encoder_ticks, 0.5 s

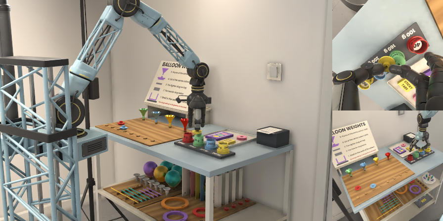R joints 32 26 2 110 -1 45 -63, 582 -310 108, 0 1 -100, 83 55 0, 9, tips 0 -19 158, 30 96 175, 0 13 160, -30 94 176. Torso joints 451. Camera -1037 -1296 584, 79 57 -20, 58 -81 -1
2418,2340,2071,3297,2037,2560,1327,9,0,-19,158,30,96,175,0,13,160,-30,94,176,451

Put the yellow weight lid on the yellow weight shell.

2499,2405,2054,3187,2044,2599,1224,0,0,-11,154,30,95,176,0,1,154,-30,94,176,452
